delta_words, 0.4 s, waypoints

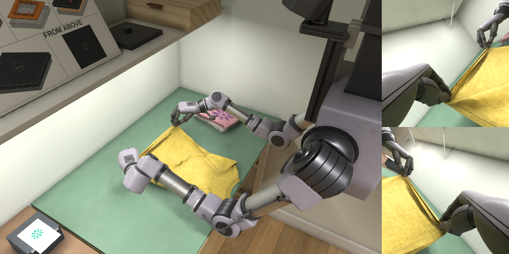R -66 850 1125, -56 82 -6, -82 -57 -9, 0, tips 14 40 125, 21 50 125, 5 50 127, -11 47 121, -28 49 109. L -224 850 868, -20 83 52, 29 56 -78, 0, tips 13 -45 124, 21 -50 125, 5 -53 127, -11 -47 122, -28 -48 110. Base. Camera 938, 0 61 79, 100 -1 0

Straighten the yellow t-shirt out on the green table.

R right 2 down 1 near 1 tipright 1t505532484i498482492m500488493r500500500l500500500 L right 2 down 1 near 2 tipaway 0t506469484i499517492m500513493r500500500l500500500 B522500500
